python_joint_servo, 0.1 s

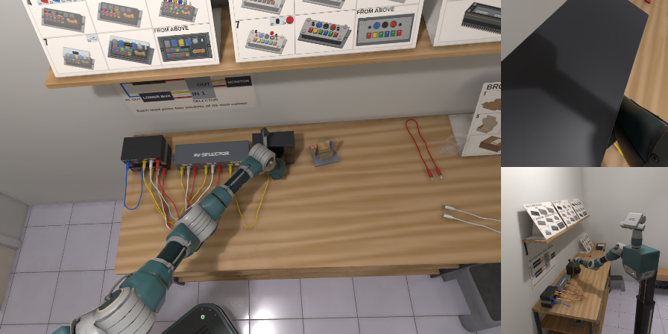R joints 36 38 82 40 -34 -69 55, 317 -738 21, 40 24 -89, -54 -72 -43, 0, tips 16 36 106, 19 55 108, 6 45 63, -10 43 56, -22 42 51. Torso joints 853. Base. Camera -161 -435 1276, 38 -18 -91, -61 -79 -10
arm.servo_j([0.621, 0.660, 1.430, 0.693, -0.598, -1.201, 0.955])
arm.gripper.move(0.000)
arm.move_thumb(0.016, 0.036, 0.106)
arm.move_index(0.019, 0.055, 0.108)
arm.move_middle(0.006, 0.045, 0.063)
arm.move_ring(-0.010, 0.043, 0.056)
arm.move_little(-0.022, 0.042, 0.051)
torso.move(0.853)
base.move(0.000, 0.000, 0.000)

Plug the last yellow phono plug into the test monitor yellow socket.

arm.servo_j([0.632, 0.689, 1.419, 0.635, -0.603, -1.177, 0.979])
arm.move_thumb(0.023, 0.057, 0.093)
arm.move_index(0.024, 0.035, 0.092)
arm.move_little(-0.021, 0.041, 0.051)
